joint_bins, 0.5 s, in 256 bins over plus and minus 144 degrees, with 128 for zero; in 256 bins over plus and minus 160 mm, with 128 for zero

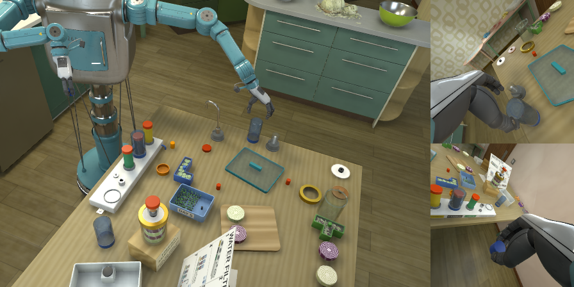R joints 84 18 -85 125 47 -95 86, 376 12 280, 0 0 -100, 96 28 0, 22, tips 14 25 124, 21 63 125, 4 62 125. L joints 80 91 -109 58 75 -37 56, 289 813 166, 0 0 -100, -33 -95 0, 72, tips 15 -3 124, 21 -91 125, 4 -90 126. Torso joints 437. Base. Camera 1531 534 1146, -72 6 -69, -1 100 9

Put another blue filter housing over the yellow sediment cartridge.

128 128 128 128 128 128 128 20 128 128 128 128 128 128 128 128 128 123 124 125 124 131 134 130 198 128 128 128 128 128 128 128 128 128 128 128 128 128
